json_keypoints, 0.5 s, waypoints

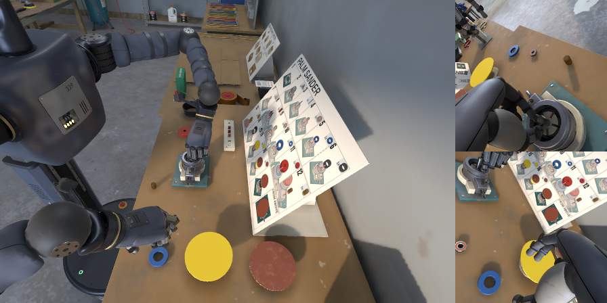R 443 -239 152, 0 0 -100, 64 77 0, 60, tips 15 9 124, 24 84 126, 6 84 125, -10 40 66, -22 39 59. L 433 96 77, -1 0 -100, 7 100 0, 3, tips 16 -34 125, 16 -60 124, 7 -44 72, -10 -41 62, -22 -40 56. Base. Camera 624 -430 656, -10 70 -70, 98 20 6
{"right": {"points": [442.9, -238.7, 272.5, 416.7, -269.3, 152.5, 468.4, -207.7, 152.4], "thumb": [15.2, 9.0, 124.4], "index": [23.7, 84.4, 125.6], "middle": [5.9, 84.4, 125.3], "ring": [-9.7, 40.1, 65.8], "little": [-21.6, 39.4, 59.0]}, "left": {"points": [434.2, 95.8, 196.5, 434.2, 108.0, 76.6, 432.6, 84.8, 76.4], "thumb": [15.5, -33.6, 124.7], "index": [15.9, -60.1, 123.9], "middle": [6.6, -43.7, 71.7], "ring": [-9.8, -41.3, 62.3], "little": [-22.0, -39.6, 55.9]}, "base": [0.0, 0.0, 0.000]}

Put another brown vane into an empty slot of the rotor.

{"right": {"points": [442.8, -238.8, 272.5, 416.6, -269.3, 152.5, 468.2, -207.6, 152.5], "thumb": [15.3, 8.8, 124.4], "index": [23.6, 84.9, 125.6], "middle": [5.9, 84.6, 125.3], "ring": [-9.8, 40.2, 65.7], "little": [-21.4, 39.0, 58.2]}, "left": {"points": [443.0, 117.4, 246.5, 443.0, 129.7, 126.6, 441.4, 106.4, 126.5], "thumb": [15.4, -33.9, 124.7], "index": [15.5, -60.0, 125.6], "middle": [5.7, -43.4, 74.1], "ring": [-9.8, -41.0, 65.5], "little": [-20.8, -39.5, 59.3]}, "base": [1.2, 0.0, 0.000]}
